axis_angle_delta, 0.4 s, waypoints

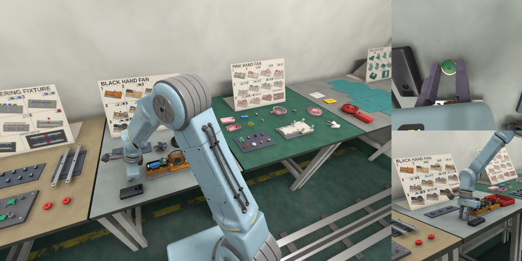R 461 310 14, -4 34 -94, 99 11 0, 26. Base. Camera 19 158 584, 71 -24 -66, -32 -95 0

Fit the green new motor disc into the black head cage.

position: 0.1 0.0 -0.1; rotation: -0.32 -0.38 -0.87 0.5; gripper: 1.7
base: 0.0 0.0 0.0
